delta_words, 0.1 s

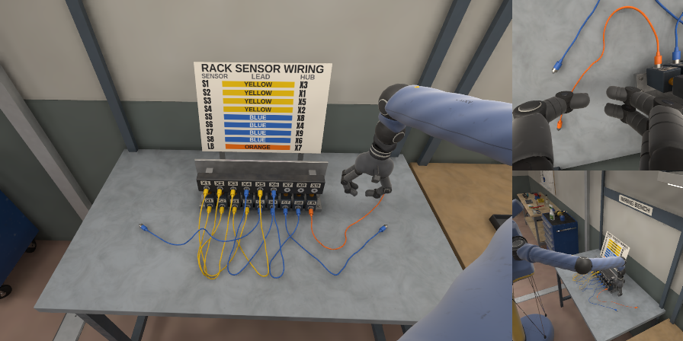R 357 730 637, -5 100 -1, -95 -5 31, 24, tips 0 -24 159, 15 22 160, -15 22 160. Base. Camera 853, 0 70 72, 100 0 0

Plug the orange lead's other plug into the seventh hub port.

R right 33 down 11 away 46 cw 5 tipright 2 open 1t500499500i500500500m500500500 B500500500
